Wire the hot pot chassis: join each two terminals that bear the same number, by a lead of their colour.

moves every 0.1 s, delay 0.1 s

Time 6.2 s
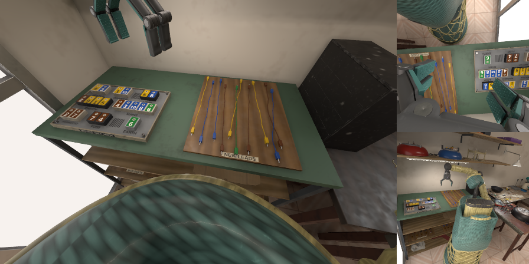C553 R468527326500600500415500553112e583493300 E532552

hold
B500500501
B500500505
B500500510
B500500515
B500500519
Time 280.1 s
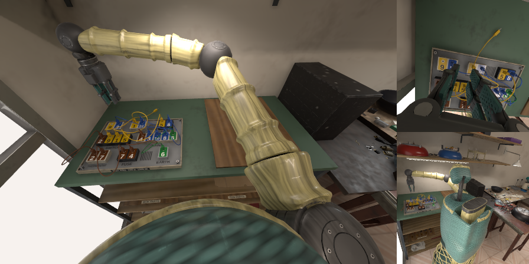C547 R401584385508599506600492495026e514541374 E478546

R537506548529511495500e525483500
R537508548529510496500
R535509546529509498500
R531517539527508498500
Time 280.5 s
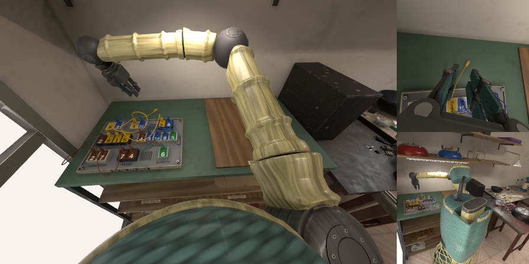C547 R418587407518587546597493475026e526533374 E478546

R524529530523507498500
R514543518517505498500
R505554506512504498500e489523506
R500551499508502498500e485526506
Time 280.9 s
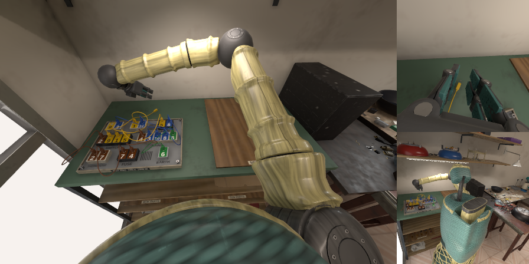C547 R427601418526568568594500465026e530533374 E478546

R499538498504501498500
R500521498502501499500
R500508498
hold
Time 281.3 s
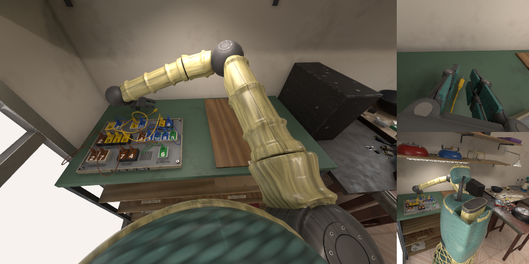C547 R427615418529563572593500463026e525541376 E478546

hold
R500500500
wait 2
R502508502501501499496
R505517504503501499500
R505520505503501499500
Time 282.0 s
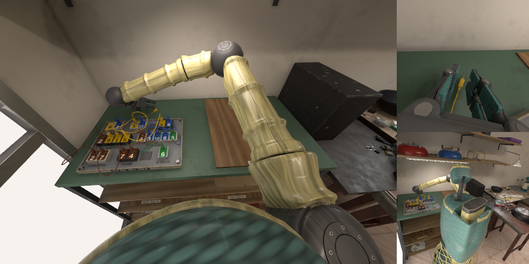C547 R427616418529563572593500462022e524542377 E478546

R505518504502501499500
R504514503
R503509502501500500500
R501503501
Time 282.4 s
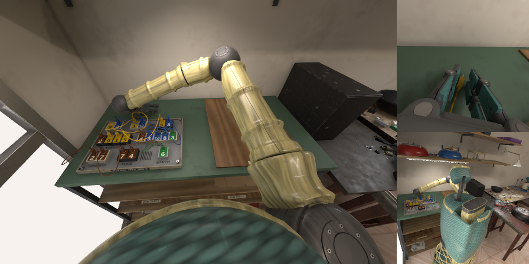C547 R429624420531560573592500461022e523546377 E478546

hold
hold
R500501500500500500490
R500501500500500500490
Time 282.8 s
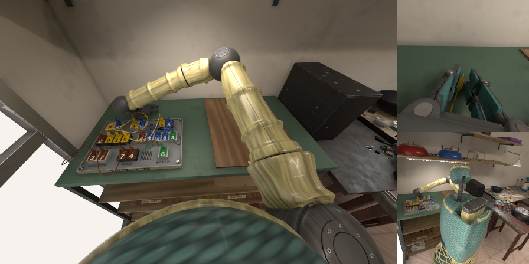C547 R430625420531560574592500461022e523547377 E478546

R500501500500500500490
R500501501500500500494
R500501501500500500494
R500501500500500500494
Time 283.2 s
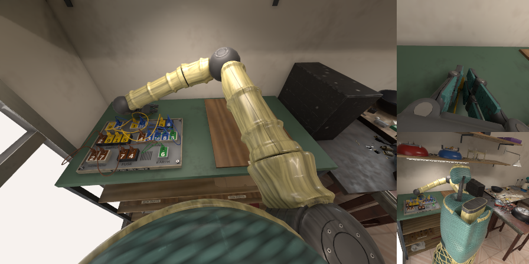C547 R430625421531560574592500461011e523547377 E478546

R499495499498500501500
R499486498495499502500
R497471496491499503500
R495455491486499505500
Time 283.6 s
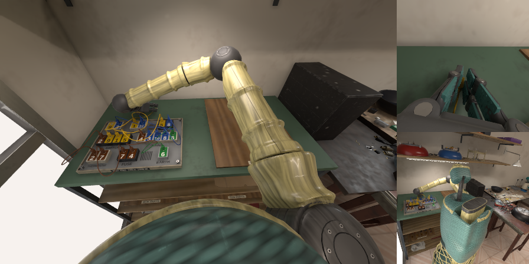C547 R429621420529564571592500462011e527543377 E478546

R493445486482497506500
R490441482479495506500
R488442478477493507500
R486445475476491507500e512493499
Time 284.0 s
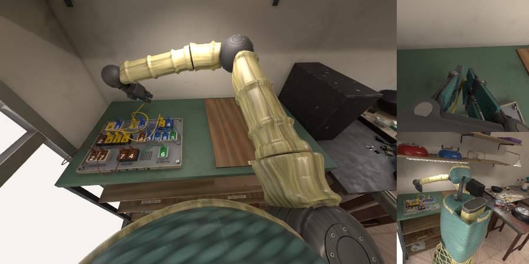C547 R426600414521581555594498466011e533536376 E478546

R485455471476490507500
R482469467477491506500
R477482462477492505500
R473494458476493504500
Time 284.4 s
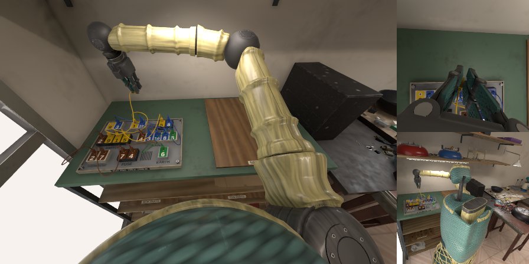C547 R419580402506597525598499480011e535535376 E478546

R471505463475493502500
R469515474474492501500
R468525486473492501500e461542503
R468534497472492501500e456546500
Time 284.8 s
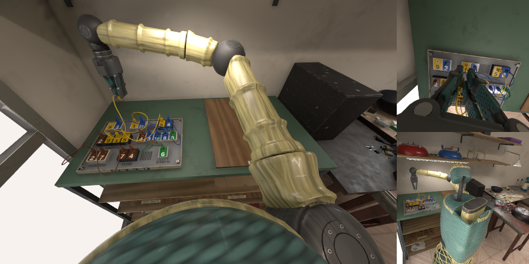C547 R405582386501599483600498494011e519548377 E478546

R468538502473492501500e454533493
R467537502477494501500
R468531500484496501500
R471528499490498500500
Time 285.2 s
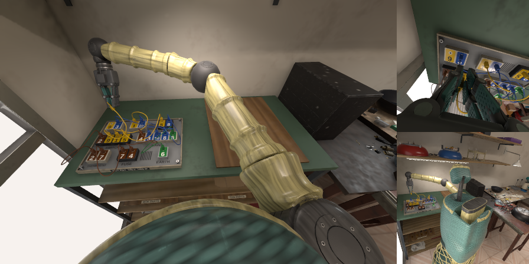C547 R393595387503587450600499504011e503559374 E478546

R477522498495499500500
R484515497498500500500
R492507498499500500500
R497503500
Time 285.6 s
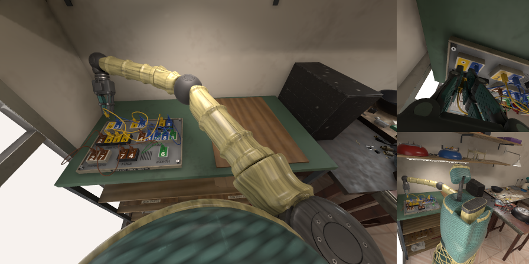C547 R383605386504581441600500507011e489567369 E478546

hold
hold
hold
hold
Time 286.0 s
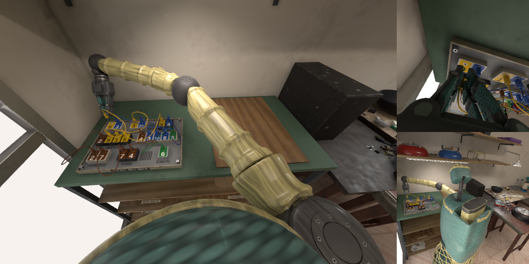C547 R382606386504580441600500507011e487568368 E478546

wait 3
R501509500
R501517500
R501518500
R500514500
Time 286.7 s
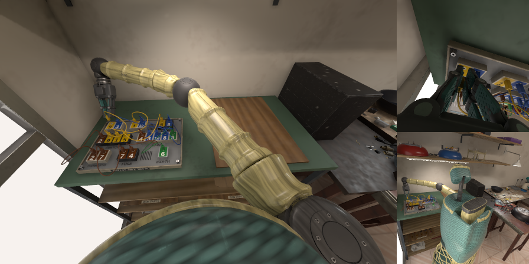C547 R382611386504580441600500507011e488570368 E478546

R500510500501500500500
R500508500
R500506500
hold
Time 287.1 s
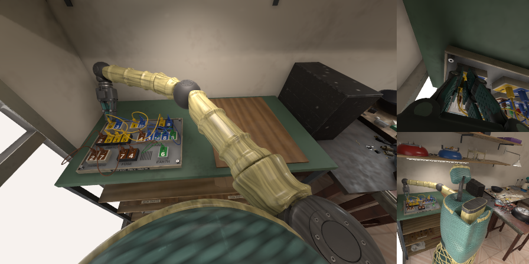C547 R382615387504581441600500507011e488572369 E478546

hold
hold
R501504499
R501508499501500500500
R500511499502500500500
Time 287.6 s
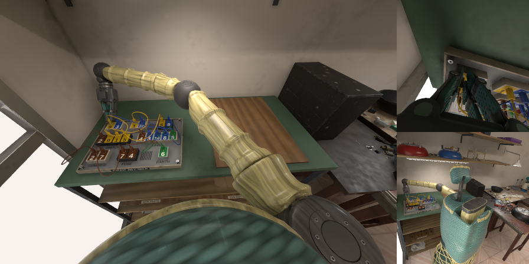C547 R382615387504581441600500507011e488572369 E478546

R500513499
hold
hold
R500505499501500499500
